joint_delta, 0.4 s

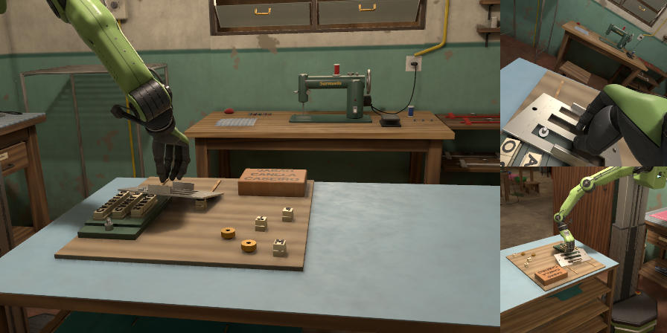R joints -55 50 38 56 58, -28 -585 82, 1 12 -99, 100 -8 0, 7, tips 15 31 124, 21 53 126, 4 54 125, -13 58 122. Torso joints 912. Base. Camera -1013 -1099 407, 92 29 -27, 29 -96 -3

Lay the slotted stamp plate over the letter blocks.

R494505509494506510t500496500i500513500m500512501r500508500 B500500500
